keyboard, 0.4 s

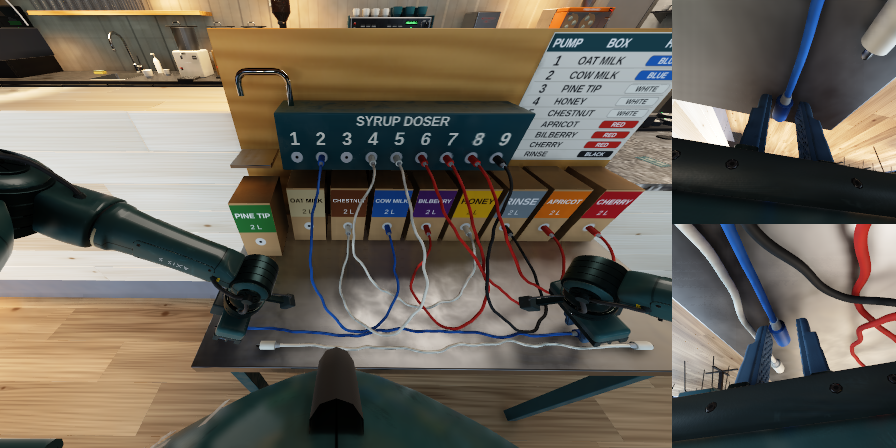R 519 484 211, 51 86 0, -1 1 100, 26. L -232 485 217, -50 87 2, -2 1 -100, 26. Base. Head 0 41. Camera 1302, 0 66 75, 100 0 0

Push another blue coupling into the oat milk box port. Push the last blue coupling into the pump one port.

R> f3 w1 L> f4
